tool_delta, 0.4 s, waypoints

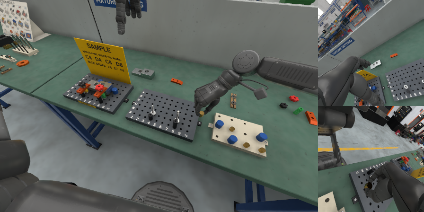R 172 418 306, 0 100 0, -97 0 -26, 6, tips 16 32 124, 16 61 126, 7 45 63, -10 43 56, -22 42 51. L -75 114 378, 0 100 0, -20 0 -98, 96, tips 15 12 123, 21 -106 124, 4 -106 125, -13 -107 122, -28 -104 102. Base. Head 12 50. Camera 541, 0 77 63, 100 0 0

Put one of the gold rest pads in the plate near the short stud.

R386602505500500508494t502517495i502483494m500500500r500500500l500500500 L499501499500500500500 B500500500 E499500
